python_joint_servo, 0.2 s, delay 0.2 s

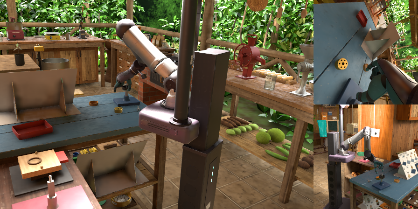R joints -3 54 -53 97 97 72 -158, 566 -199 121, 35 -22 -91, 52 85 0, 48, tips 15 4 124, 15 90 125, 6 44 74, -10 40 66, -21 39 59. Torso joints 741. Base. Camera -553 1037 626, 53 -78 -34, -81 -58 5
arm.servo_j([-0.053, 0.950, -0.934, 1.696, 1.693, 1.263, -2.755])
arm.gripper.move(0.048)
arm.move_thumb(0.015, 0.004, 0.124)
arm.move_index(0.015, 0.090, 0.125)
arm.move_middle(0.006, 0.044, 0.074)
arm.move_ring(-0.010, 0.040, 0.066)
arm.move_little(-0.021, 0.039, 0.059)
torso.move(0.741)
base.move(0.000, 0.000, 0.000)

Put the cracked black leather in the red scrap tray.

arm.servo_j([0.073, 0.967, -0.982, 1.450, 1.633, 1.307, -2.537])
arm.move_ring(-0.010, 0.040, 0.065)
arm.move_little(-0.021, 0.040, 0.059)
